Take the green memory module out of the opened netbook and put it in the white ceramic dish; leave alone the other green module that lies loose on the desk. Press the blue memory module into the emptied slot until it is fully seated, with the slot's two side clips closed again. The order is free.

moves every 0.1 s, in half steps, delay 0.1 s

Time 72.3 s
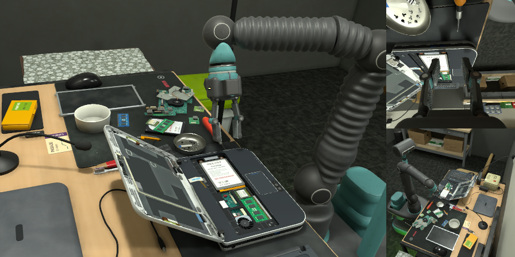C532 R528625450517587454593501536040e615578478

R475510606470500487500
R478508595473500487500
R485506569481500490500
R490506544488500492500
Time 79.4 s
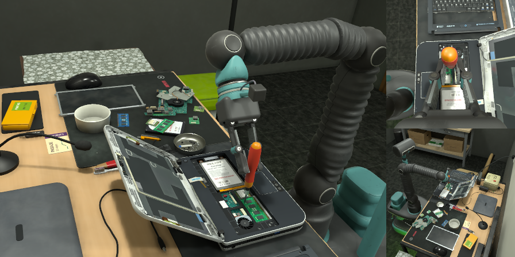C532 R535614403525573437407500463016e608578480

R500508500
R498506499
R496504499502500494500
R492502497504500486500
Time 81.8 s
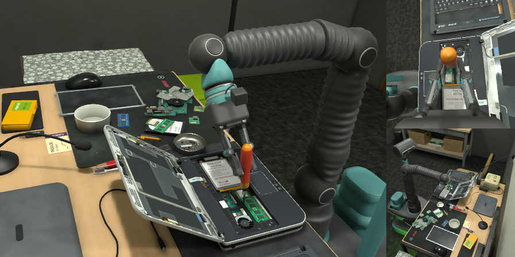C532 R532614403535572440408515464016e600578476

R502496501
hold
hold
hold
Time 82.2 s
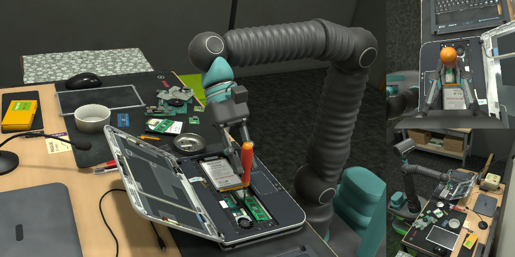C532 R532614403535572440408515464016e600578476

R505494503502500501500
R509486504501500503500
R512482503
R513484502
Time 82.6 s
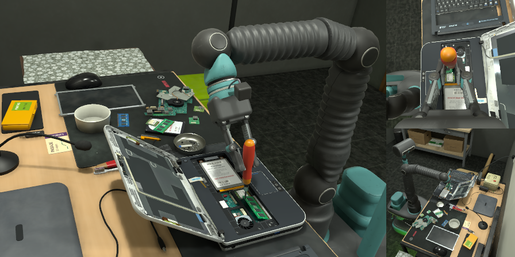C532 R533612404534573440408514464016e601578477

R513486502
R517488504
R517492507
R517494507
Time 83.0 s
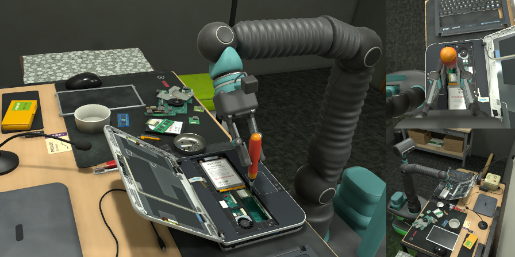C532 R535609405534573441408513464016e603578478

R516498505
R516498505
R511492502
R504486501
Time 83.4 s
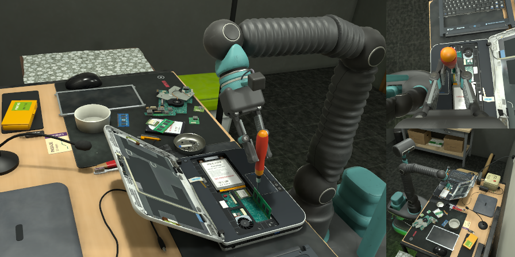C532 R539608406535573441408514464016e606578479

R500480500
R500480500
R500486500
hold
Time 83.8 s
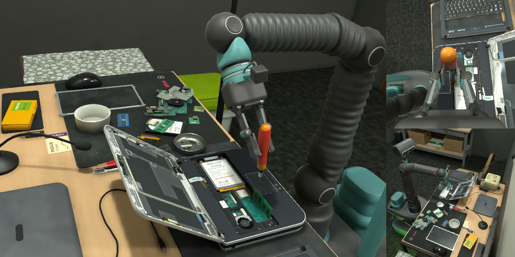C532 R539604406535573441408514464016e606578479

hold
hold
R493488514503510492500
R485478531507522483500
R481488543512536472500
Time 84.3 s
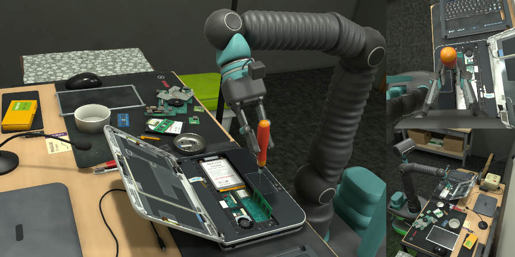C532 R538602408535572440407518468016e606578479

R485506548517548463500
R486514551518552459500
R485514552518554459500
R485516552520554458500
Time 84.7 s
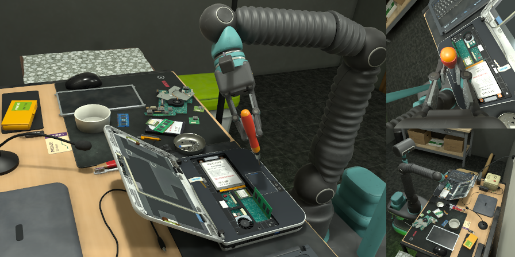C532 R534603418532570436411545504016e608578479

R487516552520552458500
R486514551519552460500
R486514551518554459500
R486516551519554457500
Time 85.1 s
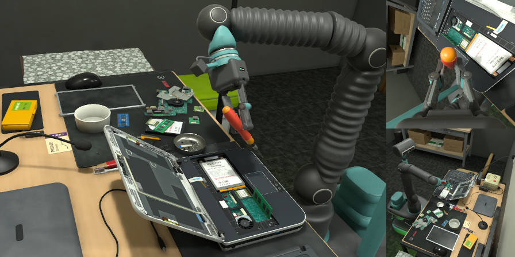C532 R531606429528570434437565542016e610578478

R486516551519552457500
R486518553519552457500
R488520554519550457500
R490522556520550456500
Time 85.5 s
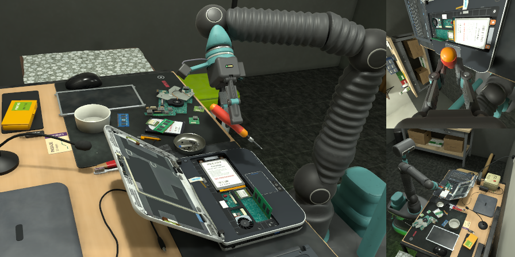C532 R529610440524570433481571567016e611578477

R490524556518550454500
R490526556516550453500
R490526556516548453500
R490526556518548454500
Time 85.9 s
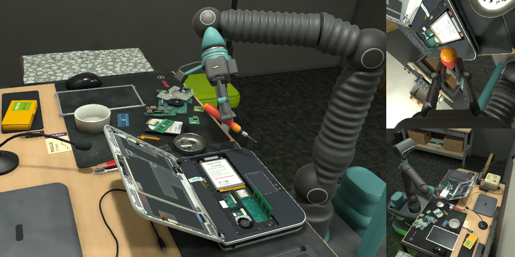C532 R527614451523570433525563574016e609578477

R489526557518548454500
R490526556518550452500
R490526556518550452500
R490526556518548454500
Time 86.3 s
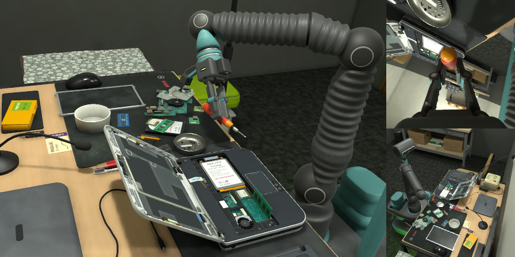C532 R524620463523570433568538563016e604578477

R491528554517546456500
R493536543513538466500
R493544532509526475500
R496552517506514487500
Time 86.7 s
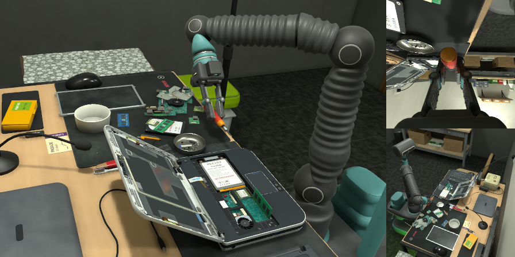C532 R522628474523570433593504537016e599578479

R498554506
R500542500
R501526498500500500524
R501512498
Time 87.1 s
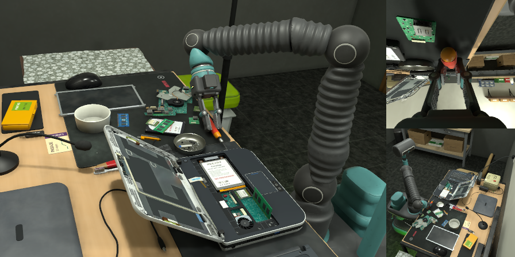C532 R522637476523571433594500533016e597578480

hold
hold
hold
hold
